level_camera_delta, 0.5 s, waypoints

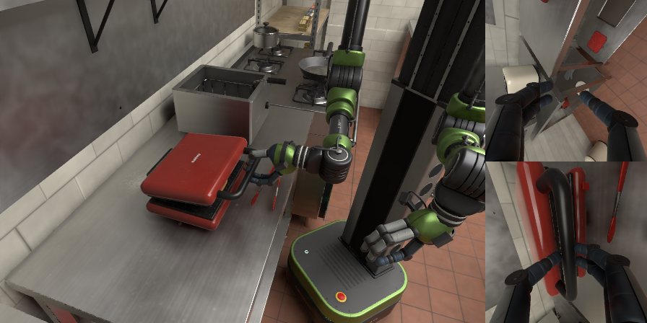R 28 569 672, -73 63 26, 60 77 -21, 18, tips 0 -15 145, 12 20 147, -12 20 146. L 277 540 373, -73 67 -13, 66 75 11, 40, tips 0 29 146, 12 -27 147, -12 -28 147. Camera 703, 0 62 78, 100 -1 0

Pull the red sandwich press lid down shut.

R496520501500499498516t500488500i500507499m500507499 L499500501500500500501t500499500i500501500m500501500
